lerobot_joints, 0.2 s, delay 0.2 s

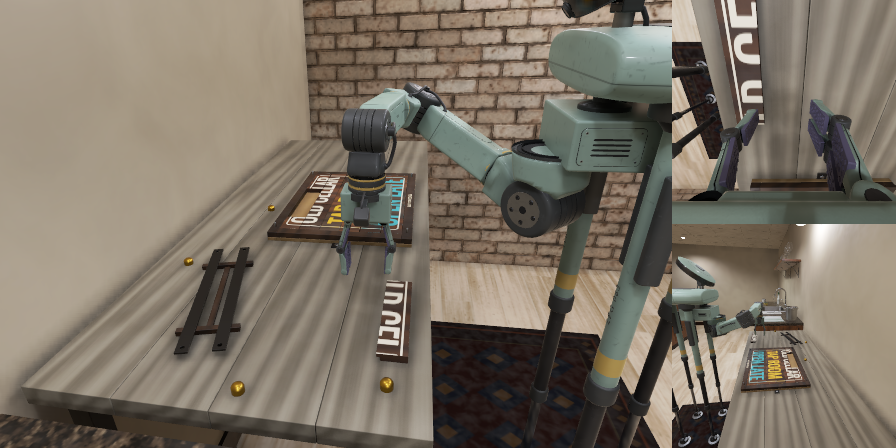R joints 48 110 -70 128 -63 93 -6, 542 125 75, 1 -1 -100, 100 1 1, 64. Torso joints 587. Base. Camera 451 808 479, 19 -89 -42, -98 -19 -4
{"j1.pos": 48.4, "j2.pos": 110.0, "j3.pos": -70.0, "j4.pos": 128.4, "j5.pos": -62.6, "j6.pos": 92.7, "j7.pos": -6.4, "grip.pos": 53, "t1.pos": 586.6, "forward.pos": 0.0, "left.pos": 0.0, "turn_left.pos": 0.0}

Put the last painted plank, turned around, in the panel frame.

{"j1.pos": 36.6, "j2.pos": 108.1, "j3.pos": -69.1, "j4.pos": 132.2, "j5.pos": -62.8, "j6.pos": 92.3, "j7.pos": 9.5, "grip.pos": 53, "t1.pos": 587.3, "forward.pos": 0.2, "left.pos": -0.2, "turn_left.pos": 0.0}
